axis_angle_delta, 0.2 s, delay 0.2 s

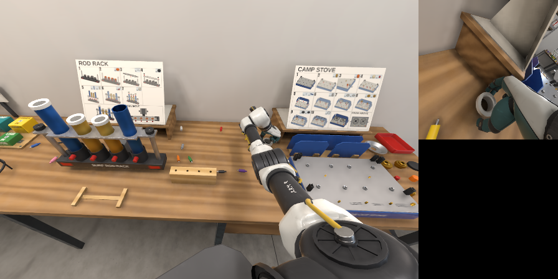R 487 -637 28, 0 0 -100, -25 -97 0, 62, tips 15 8 124, 24 86 125, 6 85 125, -10 41 66, -21 39 59. Base. Head -28 42. Camera 85 -45 649, 63 -35 -70, -47 -88 2

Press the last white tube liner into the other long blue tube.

position: -0.1 0.0 0.0; rotation: 0.58 0.51 0.63 0.1; gripper: 4.7; thumb: 0.0 0.8 0.0; index: 0.0 -0.9 0.0; middle: 0.0 -0.9 0.0; ring: 0.0 0.0 0.0; little: 0.0 0.0 0.0
base: 0.0 0.0 0.0
